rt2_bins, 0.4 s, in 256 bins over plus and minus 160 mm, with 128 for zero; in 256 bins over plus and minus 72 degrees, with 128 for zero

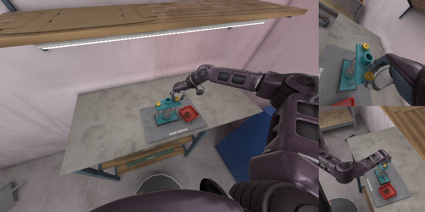R 512 -158 1091, 0 0 -100, 40 91 0, 22, tips 13 20 105, 20 53 106, 6 55 106, -8 34 55, -17 33 50. Base. Head -7 52. Camera 126 -11 1529, 62 -7 -78, -12 -99 0

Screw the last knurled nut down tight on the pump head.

0 128 128 128 127 128 76 239 129 137 125 127 124 127 127 124 127 128 128 125 129 128 125 128 128 128 128 128
